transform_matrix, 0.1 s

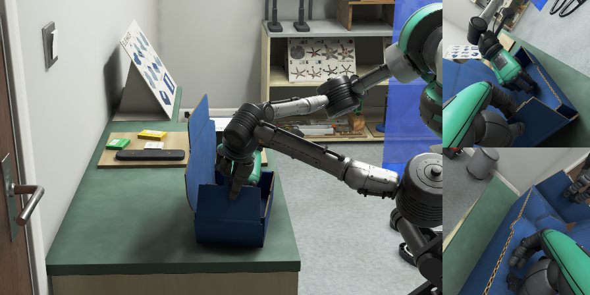R 524 3 16, 14 -1 -99, 18 98 2, 11, tips 15 37 122, 23 60 123, 6 65 125, -10 41 64, -21 40 59. L 554 154 122, 23 -10 -97, 16 98 -6, 0, tips 14 -42 123, 24 -53 125, 7 -55 126, -10 -41 57, -22 -41 52. Base. Camera 592 1396 682, -1 -94 -35, -100 1 -1
right matrix: -0.974 0.175 0.144 0.524 0.176 0.984 -0.007 0.003 -0.143 0.018 -0.990 0.016; gripper: 0.011; thumb: 0.015 0.037 0.122; index: 0.023 0.060 0.123; middle: 0.006 0.065 0.125; ring: -0.010 0.041 0.064; little: -0.021 0.040 0.059
left matrix: -0.959 0.161 0.232 0.554 0.141 0.985 -0.102 0.154 -0.245 -0.065 -0.967 0.122; gripper: 0.000; thumb: 0.014 -0.042 0.123; index: 0.024 -0.053 0.125; middle: 0.007 -0.055 0.126; ring: -0.010 -0.041 0.057; little: -0.022 -0.041 0.052
base: 0.000 0.000 0.000

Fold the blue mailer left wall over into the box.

right matrix: -0.976 0.176 0.132 0.524 0.173 0.984 -0.030 -0.003 -0.135 -0.006 -0.991 -0.002; gripper: 0.022; thumb: 0.015 0.028 0.124; index: 0.024 0.065 0.126; middle: 0.006 0.066 0.125
left matrix: -0.961 0.144 0.237 0.551 0.138 0.989 -0.044 0.124 -0.241 -0.010 -0.971 0.118; thumb: 0.020 -0.077 0.103; index: 0.019 -0.034 0.116; middle: 0.005 -0.034 0.113; ring: -0.011 -0.042 0.056; little: -0.021 -0.042 0.051
